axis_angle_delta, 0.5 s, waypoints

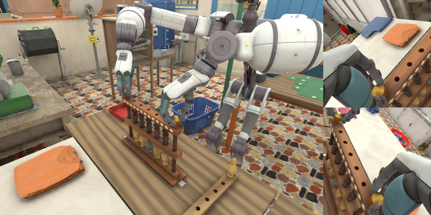R 787 -226 283, 0 -1 -100, 82 57 0, 22, tips 21 35 153, 34 76 155, 9 79 155. L 819 73 286, -1 0 -100, -89 46 1, 21, tips 24 -36 153, 34 -79 155, 8 -77 154. Base. Camera 1247 396 623, -65 -59 -49, -67 74 0

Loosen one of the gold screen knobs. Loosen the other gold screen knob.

right position: 0.1 -0.3 0.0; rotation: 0.01 0.02 1.00 39.6; gripper: 0.6; thumb: -0.1 2.1 -0.6; index: -0.2 -1.3 -0.5; middle: -0.1 -1.5 -0.6
left position: 0.1 -0.1 -0.1; rotation: 0.01 0.00 1.00 39.8; gripper: 0.5; thumb: 0.0 -2.9 -1.0; index: -0.4 1.7 -0.5; middle: 0.0 1.2 -0.5
base: 0.0 0.0 0.0
